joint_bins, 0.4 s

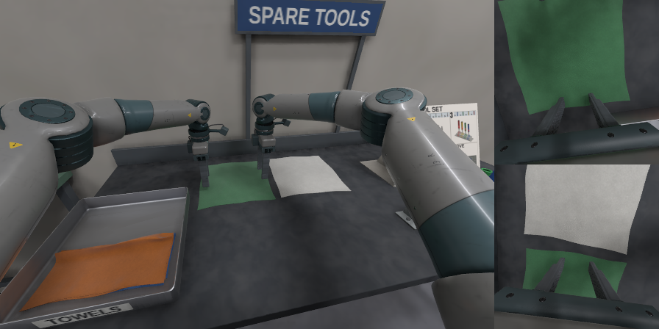R joints 108 25 -114 69 -68 82 -49, 738 -203 34, -1 0 -100, -100 2 1, 60. L joints 107 4 -116 56 -62 80 134, 743 23 27, -1 0 -100, -100 2 1, 60. Torso joints 551. Base. Head -11 32. Camera 145 -19 448, 83 -17 -53, -20 -98 0

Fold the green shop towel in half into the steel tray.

125 128 128 128 126 125 129 119 127 128 128 128 128 127 128 119 128 128 128 128 128 128
